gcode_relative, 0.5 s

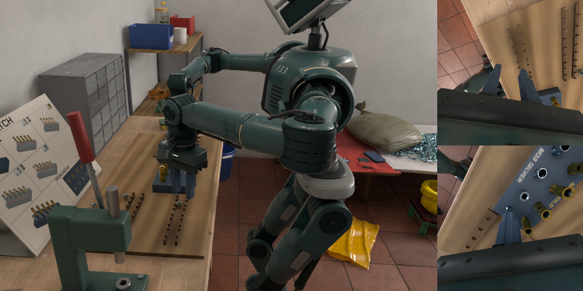R 415 -21 89, -7 6 -100, 64 77 0, 0. L 364 340 133, -1 -1 -100, 85 -52 0, 32. Base. Camera 252 1066 598, 4 -90 -42, -100 -5 3

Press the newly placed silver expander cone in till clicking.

T1 G91 G1 X-2.4 Y0.9 Z-7.7 A-1.4 B-4.3 C0.1 S0.0
